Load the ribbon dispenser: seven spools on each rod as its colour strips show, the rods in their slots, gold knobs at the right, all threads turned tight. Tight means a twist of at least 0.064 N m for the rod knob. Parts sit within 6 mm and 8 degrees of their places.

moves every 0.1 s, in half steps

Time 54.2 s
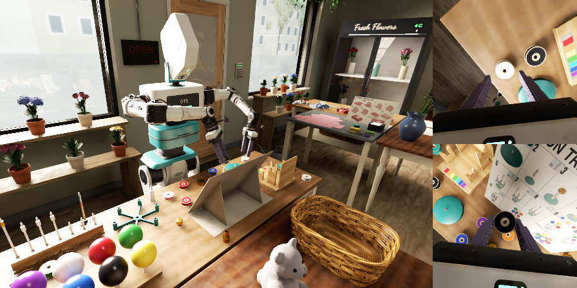C522 R516637524538592491474501403054e444562473 L557671619486599495533500405072e529579683

hold
R497514500 L500522500
R496530499 L501544499
R496542499 L501548499e531486480
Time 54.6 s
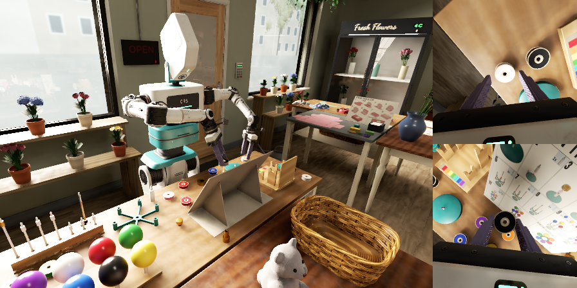C522 R516641524538592491474501403054e444564473 L558677619486599495532500405072e531578681

R499552499 L501540499500500500475e531482480
R500574500 L500526500e525482484
R500594500 L500512500
R500600500 L500504500
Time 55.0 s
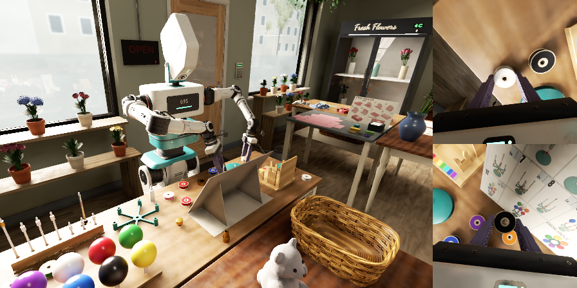C522 R516659524537592491474501403054e445573474 L557682619486599495533500405055e536575678

R500596500
R500578500
R500554500499500499514
R500528500
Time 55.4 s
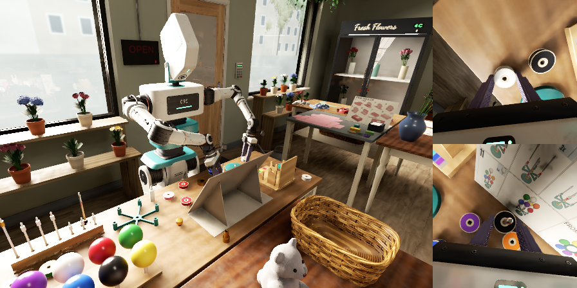C522 R516674524538592490474500403054e446583476 L557682619486599495533500405055e536575678

R500508500500500500500
hold
hold
R500500500
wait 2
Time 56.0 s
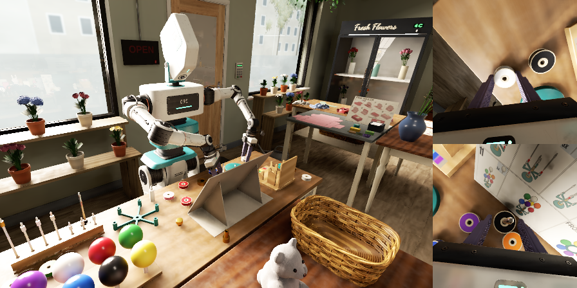C522 R516674524538592490474501403068e446584476 L557682619486599495533500405055e537575678

R496478499502502504500 L498476490500504500500
R484460497505506507500 L496452475500510500500
R450472487509512514500 L490442445500520500500
R416494476513518522504 L483444420501530501500
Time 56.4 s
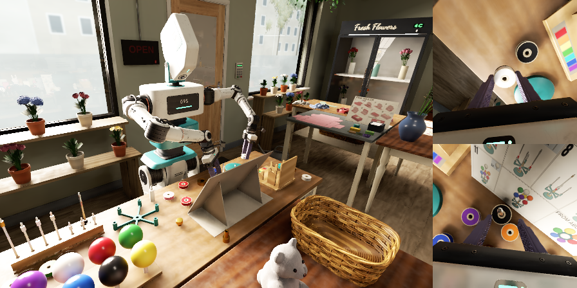C522 R508669522530595493468503405068e444580473 L556672611486599497522500402055e537574677

R402502472516522527500 L481446408501536501500
R399502472516524527500 L482448406500536500500
R396502472516522527500 L479448406499536501500
R396502472516522527500 L478448408499536501500
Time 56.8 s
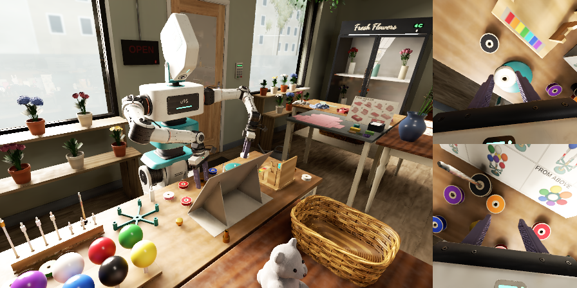C522 R486669516510599501451506413072e430578465 L551660590485599501494500400055e551573663

R398502473516522527500 L469450411500536500500
R398502473516522527500 L461452412500534500500
R398500473516522527500 L457450413499534501500e542466401
R398500473516522527500 L454450416499536501500e535462400
